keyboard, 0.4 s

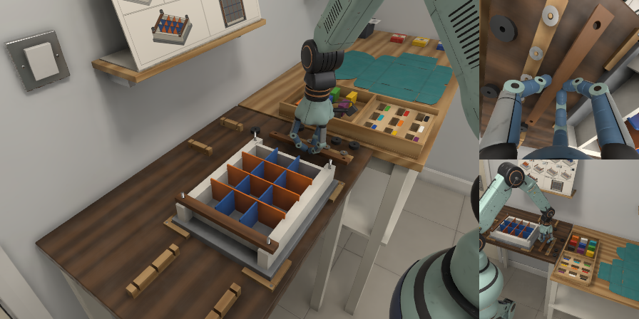R 181 520 724, 1 100 -1, -60 0 -80, 16, tips 0 -22 146, 9 10 142, -9 10 143. Base. Camera 554, -1 61 79, 100 2 0

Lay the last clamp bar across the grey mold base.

> a15 r46 e19 x15
